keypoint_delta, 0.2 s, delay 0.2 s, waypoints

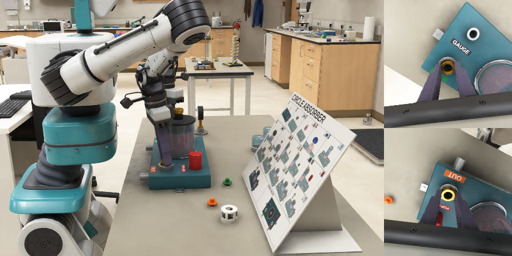R -82 429 1109, 13 99 4, -29 0 96, 29. L -94 431 1367, 0 100 0, 74 0 -68, 29. Base. Camera 506, 0 29 96, 100 1 0

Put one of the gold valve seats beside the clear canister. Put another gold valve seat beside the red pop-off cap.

R500501501504500485496500511 L500499501511500489490500508 B500500500
